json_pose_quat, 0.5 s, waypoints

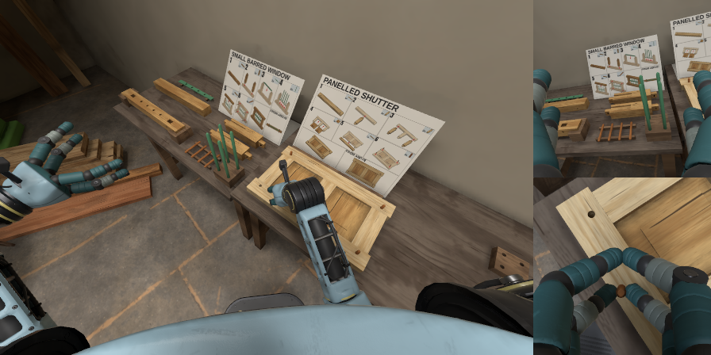R 447 -84 109, 53 10 -84, 21 -98 1, 0, tips 19 -6 130, 19 7 131, -19 10 132, -19 -12 131. L 436 317 361, 80 -60 -7, -60 -76 -25, 112, tips 19 66 131, 19 -66 131, -19 -66 131, -19 66 131. Base. Camera 123 -6 677, 56 -6 -83, -10 -100 0
{"right": {"position": [0.447, -0.084, 0.109], "rotation": [0.025, -0.954, -0.101, -0.282], "gripper": 0.000, "thumb": [0.019, -0.006, 0.130], "index": [0.019, 0.007, 0.131], "middle": [-0.019, 0.010, 0.132], "ring": [-0.019, -0.012, 0.131]}, "left": {"position": [0.436, 0.317, 0.361], "rotation": [0.132, 0.659, -0.319, 0.668], "gripper": 0.112, "thumb": [0.019, 0.066, 0.131], "index": [0.019, -0.066, 0.131], "middle": [-0.019, -0.066, 0.131], "ring": [-0.019, 0.066, 0.131]}, "base": [0.000, 0.000, 0.000]}

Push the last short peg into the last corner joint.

{"right": {"position": [0.463, -0.039, 0.107], "rotation": [0.035, -0.951, -0.123, -0.281], "thumb": [0.019, -0.004, 0.129], "index": [0.019, 0.003, 0.129], "middle": [-0.019, 0.003, 0.129], "ring": [-0.019, -0.006, 0.129]}, "left": {"rotation": [0.132, 0.658, -0.320, 0.669]}}
